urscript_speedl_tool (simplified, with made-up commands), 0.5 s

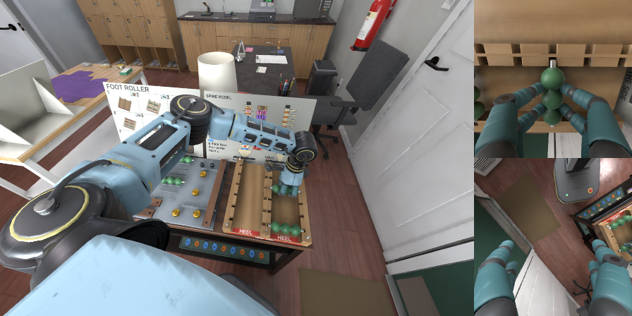R 396 288 -23, 0 100 0, -74 0 67, 112, tips 19 -66 131, 19 66 131, -19 66 131, -19 -66 131. L 180 549 327, -1 100 0, 16 0 99, 18, tips 18 16 131, 19 -18 130, -19 -18 130, -19 17 131. Base. Head 33 49. Camera 603, 0 75 66, 100 0 0

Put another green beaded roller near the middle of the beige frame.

right: speedl(in_tool([0.000, 0.000, 0.000, 0.00, 0.00, 0.00]), a=5)
right: rq_move(0)
right: set_thumb([0.000, 0.000, 0.000])
right: set_index([0.000, 0.000, 0.000])
right: set_middle([0.000, 0.000, 0.000])
right: set_ring([0.000, 0.000, 0.000])
left: speedl(in_tool([0.001, 0.000, 0.008, 0.00, 0.00, 0.00]), a=5)
left: rq_move(244)
left: set_thumb([0.000, 0.019, 0.006])
left: set_index([0.002, -0.027, 0.011])
left: set_middle([0.002, -0.030, 0.013])
left: set_ring([0.002, 0.028, 0.012])
set_base([0.000, 0.000, 0.000])
set_head([0.00, 0.00])
